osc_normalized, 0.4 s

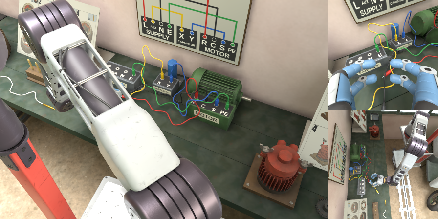R 709 421 101, 83 -26 -49, -39 -90 -19, 28, tips 19 -22 130, 18 22 131, -18 21 131, -18 -22 131. Base. Camera -11 -83 965, 59 26 -76, 37 -93 -2

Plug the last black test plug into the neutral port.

[-0.287, 0.080, -0.064, 0.333, 0.531, -0.282, 0.56, 0.000, 0.000, 0.000, 0.000, 0.000, 0.000, 0.000, 0.000, 0.000, 0.000, 0.000, 0.000, 0.000, 0.000, 0.000]
